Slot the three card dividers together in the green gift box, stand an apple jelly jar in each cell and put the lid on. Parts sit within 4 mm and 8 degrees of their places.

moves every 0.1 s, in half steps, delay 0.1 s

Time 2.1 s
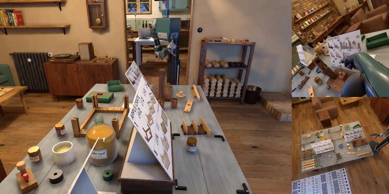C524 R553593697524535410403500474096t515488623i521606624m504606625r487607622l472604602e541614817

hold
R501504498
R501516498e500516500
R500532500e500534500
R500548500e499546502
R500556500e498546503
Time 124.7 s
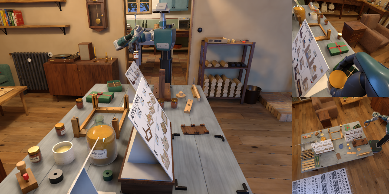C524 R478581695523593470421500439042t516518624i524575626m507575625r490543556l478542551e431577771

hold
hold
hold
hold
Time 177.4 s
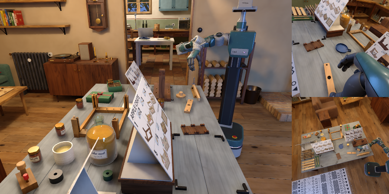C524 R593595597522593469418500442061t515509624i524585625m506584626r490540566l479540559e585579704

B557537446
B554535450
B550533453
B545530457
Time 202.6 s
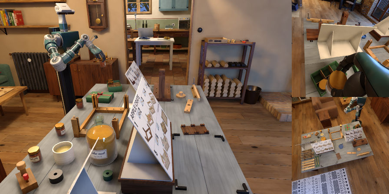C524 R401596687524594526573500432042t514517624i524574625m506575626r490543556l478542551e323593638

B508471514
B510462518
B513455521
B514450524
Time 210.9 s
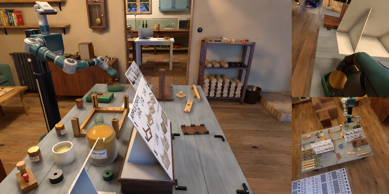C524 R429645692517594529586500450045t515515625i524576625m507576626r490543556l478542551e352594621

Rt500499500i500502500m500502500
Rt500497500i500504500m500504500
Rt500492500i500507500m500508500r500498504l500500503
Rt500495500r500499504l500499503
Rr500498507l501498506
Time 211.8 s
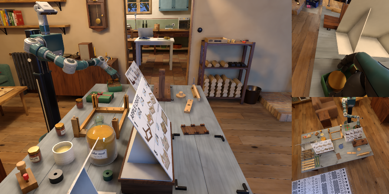C524 R429643692517594529586500450060t515509625i524584625m507585626r490541564l478540558e352594621

R477434459500510500500
R464450430500518500500r500500501l500499501e488482437
R454476410500522500500e475494425
R447494398500524503500e464504420
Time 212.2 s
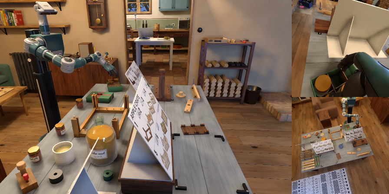C524 R424632682520594528582499442060t515509625i524584625m507585626r490540566l478539559e351590613

R447500396500524503500e457508420
R447502396500524500500e451508423
R446502397500524500500e448506426
R446502397499524502500e445504429
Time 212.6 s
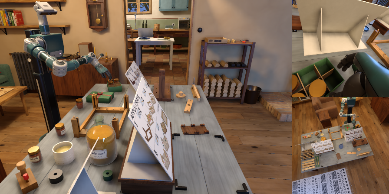C524 R414632660525594524571500430060t515509625i524584625m507585626r490540566l478539560e343591596

R447502398499524502500e442502434
R448502397499526502500e438500436
R449500400500526500500e435496439
R449500400500524500500e433492440
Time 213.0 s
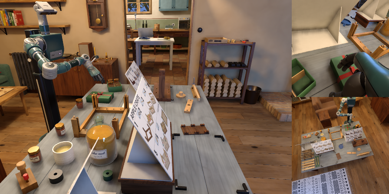C524 R404632638528594520557500418060t515509625i524584625m507585626r490540566l478539560e331592582

R447500398500524500500e429490444
R448500397499524502500e427488448
R449498400499524502500e424486451
R449500400500524500500e424480455
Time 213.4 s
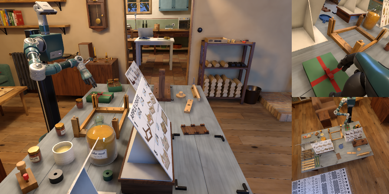C524 R394632616531594515543500410060t515509625i524584625m507585626r490540566l478539560e317590570

R449500400500524500500
R449500400500526500500
R449498400499526502500
R451498406499522502500
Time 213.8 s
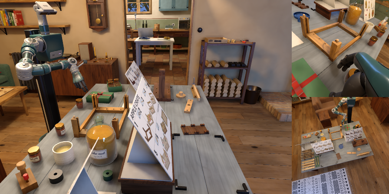C524 R384632595533594510526501403060t515509625i524584625m507585626r490540566l478539560e301586561

R457498415500520500500e435470478
R467502437498516499500
R477508457498512499500
R488508479
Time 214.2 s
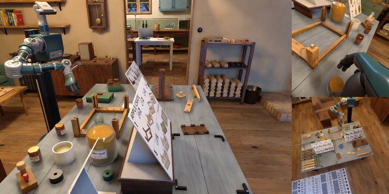C524 R377633579534594505513500401060t515509625i524584625m507585626r490540566l478539560e288581556

R495504494
hold
hold
hold
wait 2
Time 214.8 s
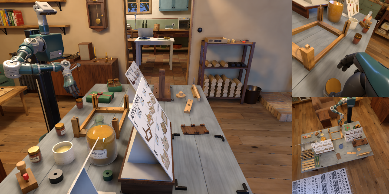C524 R376634576534594504512500401060t515509625i524584625m507585626r490540566l478539560e286581556

R501498506
hold
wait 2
R499516504
R498534506
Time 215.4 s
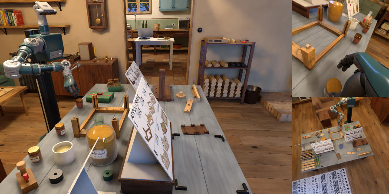C524 R376634577534594504512500401060t515509625i524584625m507585626r490540566l478539560e286581556

R497548508
R498546506
R499542504
R499532502
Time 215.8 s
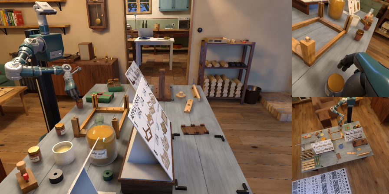C524 R376642578534594504512500401060t515509625i524584625m507585626r490540566l478539560e286585557

R499516502
hold
hold
hold
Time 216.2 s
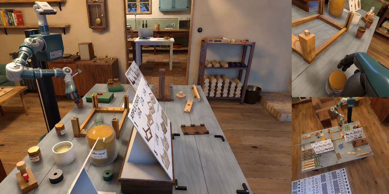C524 R376646578534594504512500401060t515509625i524584625m507585626r490540566l478539560e286587558

Rt500505500i500494500m500494500
R500500503t500511500i500489500m500488500
Rt499511500i500488500m500487500
Rt499511500i500489500m500488500
R499500502t500502500i499498500m500498499
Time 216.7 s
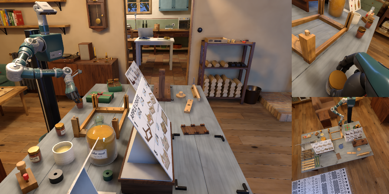C524 R376646578535594504512500401044t515516625i524575626m507575626r490540566l478539560e287587558

R498502503t501511498i498496499m499496498r500500498l501501498
Rt502519496i498493498m499493496r500500497
Rt502521496i499491498m500491497r500500497l501501497
Rt501522496i499487498m500488497r500500497
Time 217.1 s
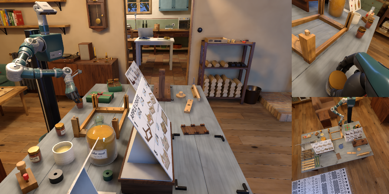C524 R376647578535594504512500401042t515517625i524575626m506574626r490540564l479539558e286587558

Rr500500497l500500498
R500496503r500500497l500500498
R500478503t501521495r500500497l500500498
R500454503e500478493
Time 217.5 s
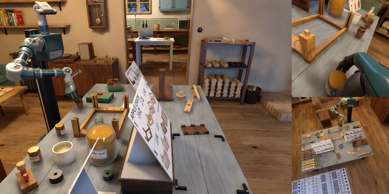C524 R376647578534594504512500401041t515517625i524574626m506574626r490540560l479540555e286587558

R502424501r500501497l500501498e498468489
R501406506e501464488
R513404524498494499500e515472493
R526416546499486502500i498489498r499501499l500501498e534478497
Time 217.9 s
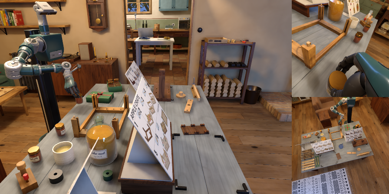C524 R376634578535594504512500401041t515517624i524573626m506573626r490541557l479541553e287582556

R542448572499476502500
R552476589500472500500
R555494598500468500500r500501499
R555496598500468500500e570514526
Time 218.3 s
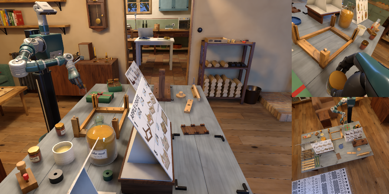C524 R383622591533594509526500403041t515517624i524573626m506573626r490542556l478542551e297581558

R555498598500468500500e569510527
R555498598500468497500e568510532
R555498598500468497500e568510536
R555498598500468500500e568508539
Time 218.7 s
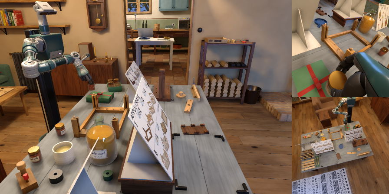C524 R394622611530594516547500412041t515517624i524573626m506573626r490543556l478542551e312584564

R558496598500468500500e567506543
R558498598500468500500e563506545
R555498598501468498500e561502549
R555498598501468498500e560500550
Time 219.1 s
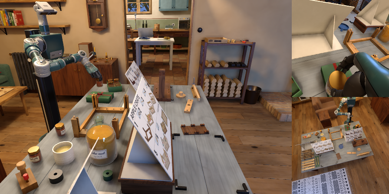C524 R406622631526594522566500425041t515517624i524574626m506573626r490543556l478542551e326585574

R555496598501468498500e558498554
R555500596501470498500e554498556
R547512583500474497500e543502550
R536526563498480499500
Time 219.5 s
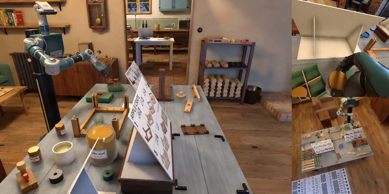C524 R417622651520594528581500441041t515517624i524574626m506573626r490543556l478542551e338585585

R520534537500488500500
R507534515
R499524502
hold
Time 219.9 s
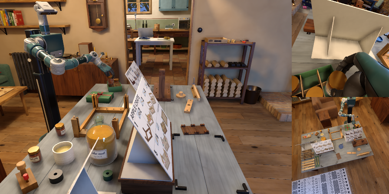C524 R422629660517594529586500450041t515517624i524574626m506573626r490543556l478542551e342587591

R499498502
hold
hold
R502500501501500498500
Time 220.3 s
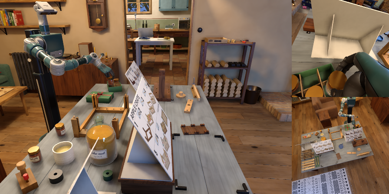C524 R422630660518594529586500449041t515517624i524574626m506573626r490543556l478542551e341588591

R502502501
R500506500
R499508502
R499510502
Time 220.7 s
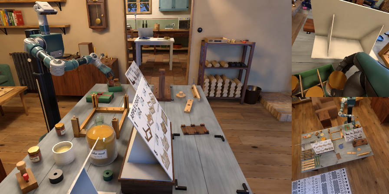C524 R422631660518594530586499449041t515517624i524574626m506573626r490543556l478542551e341589591

R499510502
R499510502
R499512502
R499510502
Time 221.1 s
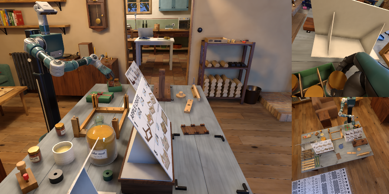C524 R422633660518594530586499449041t515517624i524574626m506573626r490543556l478542551e341590591

R498510503
R498510503
R498510503
R500510503e502500501
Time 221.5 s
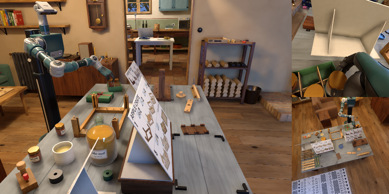C524 R422636660518594530586499449041t515517624i524574626m506573626r490543556l478542551e340592592

R500510503e502500501
R499510502e500502500
R497510500e499504502
R499510502
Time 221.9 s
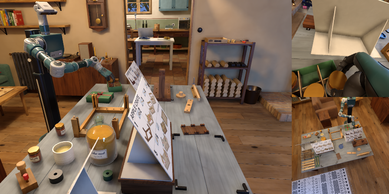C524 R422638660518594530586499449041t515517624i524574626m506573626r490543556l478542551e340592592

R499510502
R498510503
R498510503
R499510502
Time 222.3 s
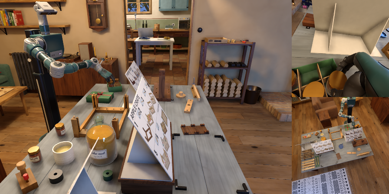C524 R422641660518594530586499449041t515517624i524574626m506573626r490543556l478542551e340593592

R500510503
R499510502
R498510503
R499512502
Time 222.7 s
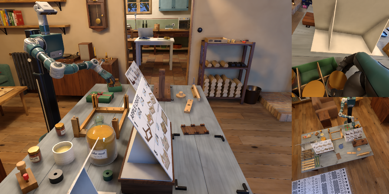C524 R423643660518594530586499449041t515517624i524574626m506573626r490543556l478542551e339594593

R499510502
R499510502
R498506503
hold
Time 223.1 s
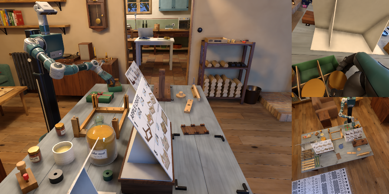C524 R423645660518594530586499449041t515517624i524574626m506573626r490543556l478542551e339596593

R499498502
hold
hold
hold
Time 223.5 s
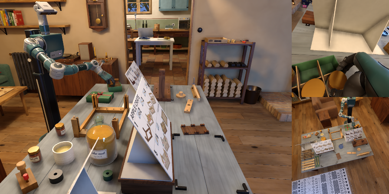C524 R423645660518594530586499449041t515517624i524574626m506573626r490543556l478542551e339596593

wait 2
Rt501512499i499493499m500494499
Rt500501500i500499500m500499500
Rt500499500i500501500m500501500
R499500504t500499500i500502500m500502500
Rt500499500i500502500m500502500
Rt500498500i500503500m500503500
R499500502t500493500i500509500m500508500r500498502l500499501
Ri500508499m500508499r500498506l501498506
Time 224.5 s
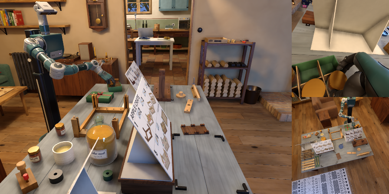C524 R422645660518594530586499449048t515514625i524577626m506577626r490543556l478542551e339596593

Rt500497500r500500505l500499504
Rr500500503l500499503
R499490502r500500502l500500502
R499468502r500500502
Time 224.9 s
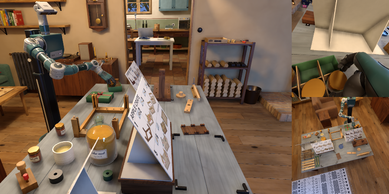C524 R422645660518594530586499449061t515509625i524585625m506584625r490541561l478540555e339596593

R496446492500502500500r500500502
R486436475500508500500r500500502l500500502
R474444450500516500500r500500502e482474460
R463466424500526500500r500500502e466484451
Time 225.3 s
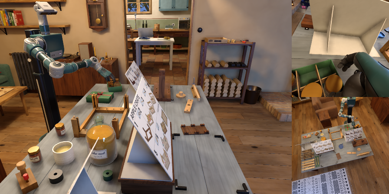C524 R421637658519594530585499447061t515509625i524585625m506585625r490541564l478540557e339593590

R454488406500532500500l501500501e451496445
R449498402500534500500r500499501e444502445
R449498402501534498500e441500448
R452500402500534500500l500499501e441498453
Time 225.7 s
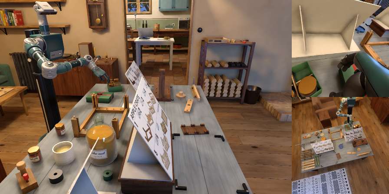C524 R413632639525593526573499431061t515509625i524585625m506585625r490541566l479540559e330591579

R451500401500532500500e438496456
R452500402500532500500e439494459
R453500400500534500500e439492461
R456500400500534500500e441490465
